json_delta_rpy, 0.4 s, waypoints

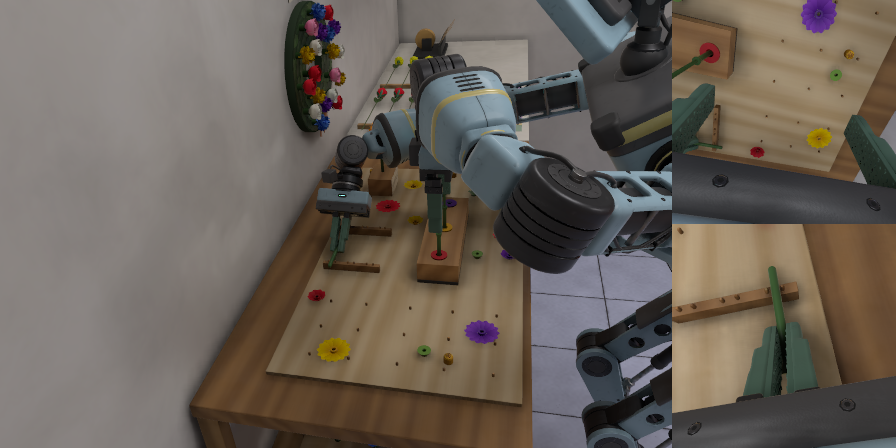R 677 60 831, 3 71 -71, 100 0 5, 6. L 438 221 1043, 0 -1 -100, 0 100 -1, 110. Base. Camera 332 1062 1545, 28 -80 -53, -96 -26 -10

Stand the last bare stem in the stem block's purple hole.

{"right": {"position": {"x": -12.0, "y": -11.5, "z": 35.0}, "rotation": {"roll": -1.0, "pitch": -5.4, "yaw": 5.9}, "grip": 0.03}, "left": {"position": {"x": -0.1, "y": -0.2, "z": 0.1}}, "base": {"forward": -0.3, "left": -0.1, "turn_left": 0.0}}
